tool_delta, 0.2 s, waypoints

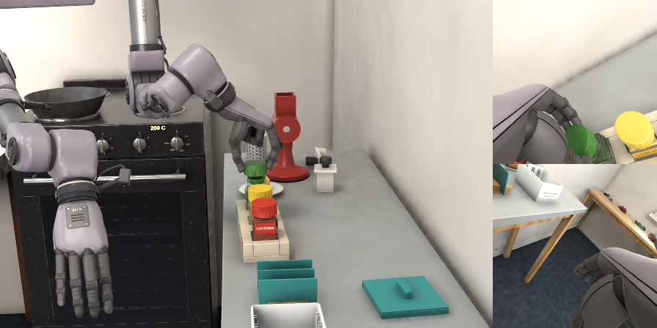R -244 492 946, 0 100 0, 28 0 -96, 96, tips 15 -12 123, 26 105 124, 5 106 125, -16 106 122, -40 102 103. L 8 389 1255, 1 100 0, -95 1 -31, 38, tips 15 -20 124, 23 -73 125, 5 -73 125, -12 -43 56, -28 -40 51. Base. Camera 1352, -1 30 96, 100 2 0

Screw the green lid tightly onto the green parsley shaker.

R500500500 L501499503499500500485t501490498i500505499m500506499r500500500l500501501
